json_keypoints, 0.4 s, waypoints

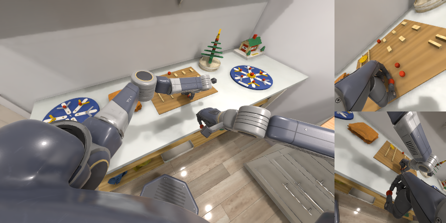R 393 -39 133, 0 0 -100, 77 64 0, 5, tips 18 32 107, 18 60 108, 6 46 63, -10 43 56, -22 42 51. L 667 76 21, 0 0 -100, -70 -71 0, 5, tips 18 -32 107, 18 -59 108, 7 -45 63, -10 -43 56, -22 -42 51. Base. Head 20 53. Camera 104 24 582, 56 21 -80, 34 -94 0
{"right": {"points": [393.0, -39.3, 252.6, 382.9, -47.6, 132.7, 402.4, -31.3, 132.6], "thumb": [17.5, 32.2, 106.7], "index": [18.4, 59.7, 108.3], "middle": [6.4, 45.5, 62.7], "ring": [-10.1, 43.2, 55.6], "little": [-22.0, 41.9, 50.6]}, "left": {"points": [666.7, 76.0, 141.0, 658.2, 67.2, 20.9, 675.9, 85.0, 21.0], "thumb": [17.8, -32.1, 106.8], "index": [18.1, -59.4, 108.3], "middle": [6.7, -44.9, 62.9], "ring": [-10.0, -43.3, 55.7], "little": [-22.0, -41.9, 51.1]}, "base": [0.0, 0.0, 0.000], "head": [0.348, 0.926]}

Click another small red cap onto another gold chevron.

{"right": {"points": [392.7, -38.9, 252.7, 384.7, -45.7, 132.8, 400.0, -32.8, 132.7], "thumb": [17.1, 35.2, 104.6], "index": [19.5, 53.6, 104.7], "middle": [6.4, 45.1, 63.1], "ring": [-10.2, 43.5, 55.5], "little": [-21.4, 41.4, 50.9]}, "left": {"points": [592.8, 195.0, 186.9, 587.1, 186.0, 66.9, 597.6, 203.0, 66.8], "thumb": [18.1, -35.5, 104.6], "index": [19.1, -53.7, 105.6], "middle": [6.7, -45.0, 62.9], "ring": [-10.1, -43.6, 55.4], "little": [-21.6, -42.0, 51.3]}, "head": [0.345, 0.926]}
